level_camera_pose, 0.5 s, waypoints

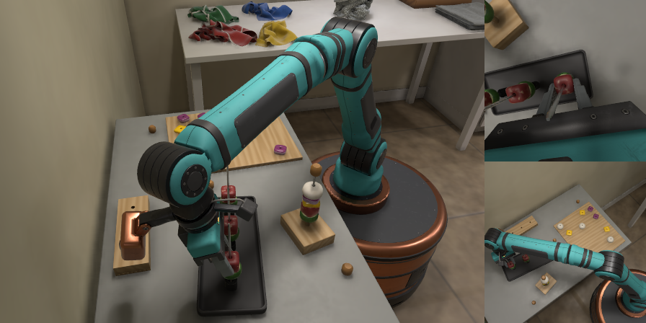R -31 570 423, 31 95 2, 5 0 -100, 31. Camera 660, 0 63 78, 100 0 0
R492643356531595502505500400031

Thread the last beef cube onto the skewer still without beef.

R492643356531595501505500400044
